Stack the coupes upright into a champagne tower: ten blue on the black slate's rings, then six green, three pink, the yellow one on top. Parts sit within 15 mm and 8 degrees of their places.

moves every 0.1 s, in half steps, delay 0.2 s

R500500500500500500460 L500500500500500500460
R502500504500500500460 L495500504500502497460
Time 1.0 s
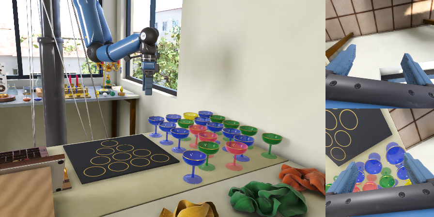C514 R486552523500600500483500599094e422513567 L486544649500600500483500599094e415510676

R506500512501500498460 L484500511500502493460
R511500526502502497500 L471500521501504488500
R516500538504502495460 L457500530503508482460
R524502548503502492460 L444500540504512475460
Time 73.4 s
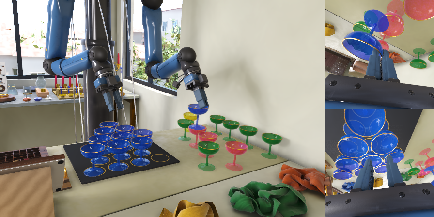C514 R459565495537587468575491565028e374530559 L542559490528580447572519567007e492533590

R540488490492488501500 L420552454499536502500
R533490493492488501500 L434546462500530500500
R525492494493492500500 L447538470500524500500
R515494497496494499500 L466526482499516502500
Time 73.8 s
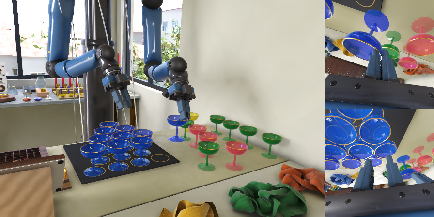C514 R468562492540585466569497573028e379532553 L523569479513580442588518545007e490533588

R508496499 L480514490499510502500
L491504496
hold
hold
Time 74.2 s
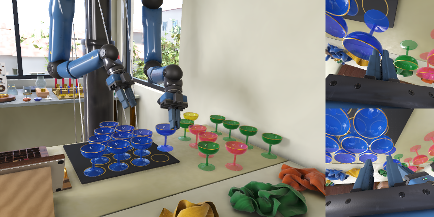C514 R472561491542584465565500576028e381533551 L515576474505580440593519532007e490533586

L494508501
L490518500
L489528502500500503500
L490534503
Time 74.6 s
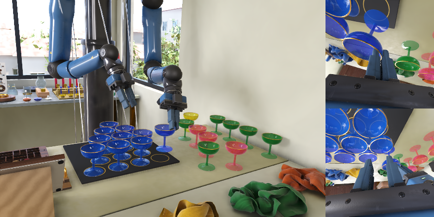C514 R472561491542584465565499576028e381533551 L514577474504580440593519532007e490533586

L494532501
L497524500500500500521
L500512500
hold
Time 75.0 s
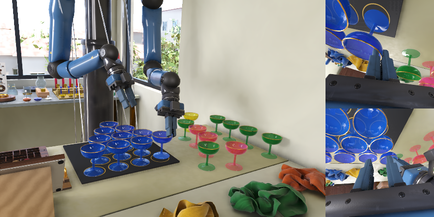C514 R472561491542584465565499576028e381533551 L512584474503580441593520532007e490533586

hold
hold
hold
L500500500
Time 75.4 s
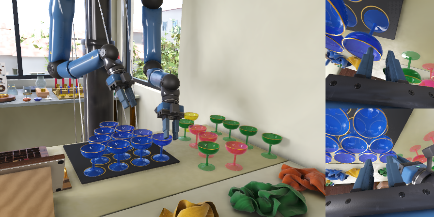C514 R472561491542584465565499576028e381533551 L512585474503580441593520532028e490533586

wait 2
R509500494 L500490500
R523504487501502498500 L502476501
R537508481502506497500 L509462504500500497500
R551508473504508495500 L524452511501498496500
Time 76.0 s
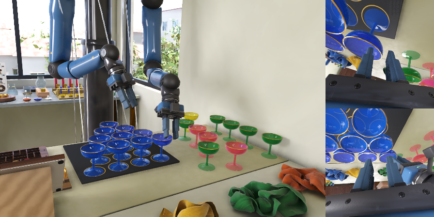C514 R474561491542584465565499576028e382533551 L512584474503580441593520532028e490533586

R564510466504508495500 L552450524502498494500
R572514462504510495500 L580454536504496491500
R575514461504510495500 L596464543505496486500
R573512460504510495500 L599470545505496486500
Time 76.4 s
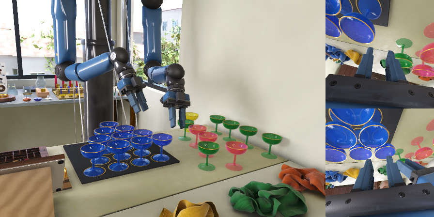C514 R484563485543583465569496572028e392534545 L518575477507581441593517533028e490533587

R573512460502510494500 L600480546505494486500
R573514460501510496500 L602488545505494486500
R573514460501512496500 L602500545505494486500
R573512460501510496500 L600510546504494488500
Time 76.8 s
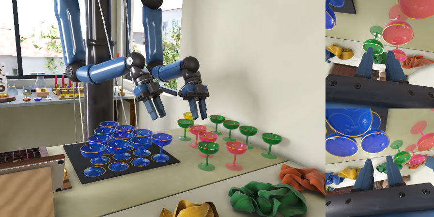C514 R503567475543582463575491566028e407534536 L543568488518582445593505537028e493533589

R573512460501510496500 L600516546506494489500
R573512460502510494500 L600516546506494489500
R575514461503510492500 L600514546505496486500
R572512462504510495500 L598512547505494486500
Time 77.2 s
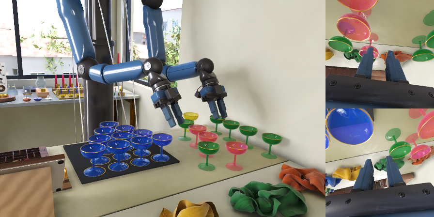C514 R519570466542582460580488559028e423530528 L565570498527582449591496541028e497532588

R561510469504508495500 L585510540507494488500
R548508476502506494500 L567508531507496488500
R531506483501504496500 L544504521504498491500
R517500491501502496500 L526500512502498494500
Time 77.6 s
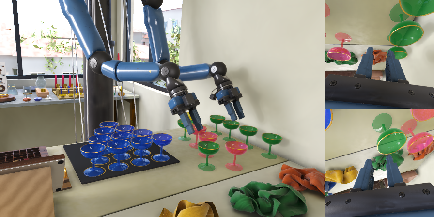C514 R533572459542581460583483554028e438522520 L584573507535581453589487543028e504531587

R506500495501502498500 L511500506
L500500503501500498500
hold
hold
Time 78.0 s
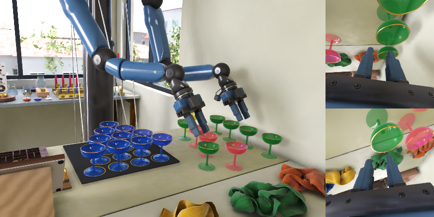C514 R538573456543580459584481551028e442518518 L591574510539580456588481544028e506531587

R502512497
R504528495 L500498500
R504542495
R502548497
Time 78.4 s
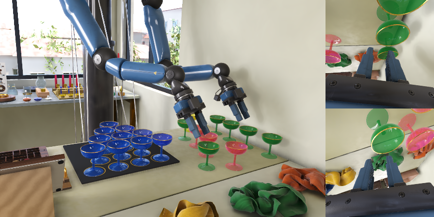C514 R538575456543581459584481551028e443518517 L590574510540580456588481544028e506531587

R500544497 L500500500
R500532500498500499472
R500518500
hold
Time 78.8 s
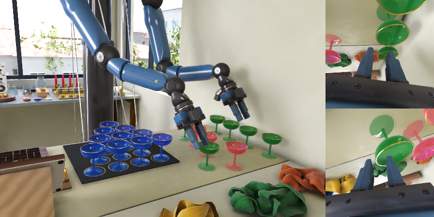C514 R539585455543580459584481551028e446515516 L591574510540581456588481544028e506531587

R500500500
hold
hold
hold
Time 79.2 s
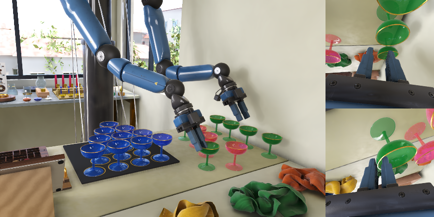C514 R539587455543580459584481551007e446515515 L591574510540580456588481544028e506531587

hold
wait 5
R499488502
R497474500
R485460496
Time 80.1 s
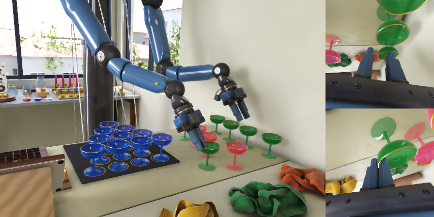C514 R539587455543580459584481551006e446515515 L591574510540581456588481544028e506531587

R472448491
R449438484500502500500
R430432477
R417436474500502500500
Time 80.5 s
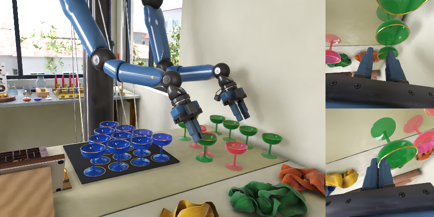C514 R534577454543580459584481551006e441519517 L591574510539581456588481544028e506531587

R411444475500504500500
R406454478
R402460480500504500500
R397470484
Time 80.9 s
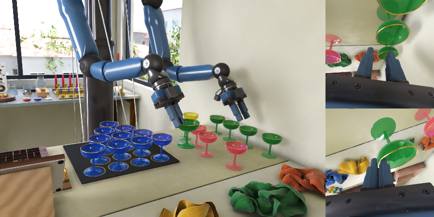C514 R516563448543580458585481550006e428526520 L591574510539581456588481544028e506531587

R396480488
R392488493
R392490496
R393492499
